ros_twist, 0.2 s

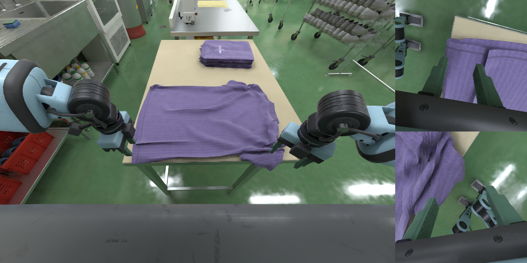R 373 -286 881, -1 0 -100, -65 -76 1, 70. L 411 233 878, -1 0 -100, 100 3 -1, 38. Base. Head 0 55. Camera 190 0 1289, 57 0 -82, 0 -100 0

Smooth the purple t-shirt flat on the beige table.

right_twist: {linear: {x: -0.004, y: 0.009, z: -0.033}, angular: {x: 0.00, y: 0.00, z: 0.69}}
right_gripper: {position: 0.070}
left_twist: {linear: {x: 0.006, y: -0.003, z: -0.031}, angular: {x: 0.00, y: 0.00, z: 0.00}}
left_gripper: {position: 0.038}
cmd_vel: {linear: {x: 0.000, y: 0.000}, angular: {z: 0.00}}
head: {pan: 0.00, tilt: 0.00}
